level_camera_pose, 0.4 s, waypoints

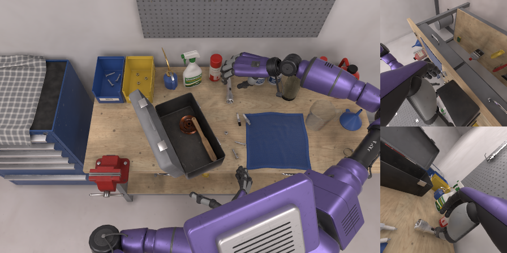R 213 1391 960, -28 94 19, -92 -32 22, 56, tips 26 41 218, 37 123 219, 7 123 219, -22 124 213, -48 128 191. L 102 1419 422, -51 26 82, -86 -23 -46, 168, tips 26 43 201, 36 -207 201, 7 -207 202, -22 -208 195, -49 -203 164. Camera 1509, -1 89 45, 100 1 0
R553848490472594519408468522056t500500500i500500500m500500500r500500500l500500500 L525855356449526582414477454168t500500500i500500500m500500500r500500500l500500500

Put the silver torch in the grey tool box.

R555850493472594520408468523056t500500501m500501500 Ll499499499
